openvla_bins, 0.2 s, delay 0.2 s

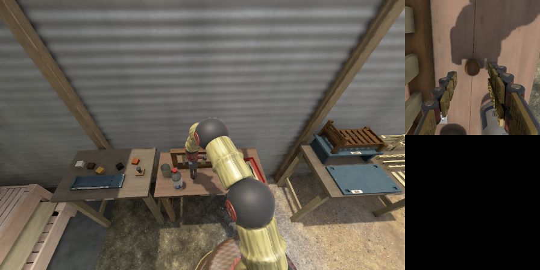R -64 260 1130, 0 68 73, 14 73 -67, 46. Camera 1082, 0 -68 -73

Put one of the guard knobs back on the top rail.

128 138 140 128 128 128 88
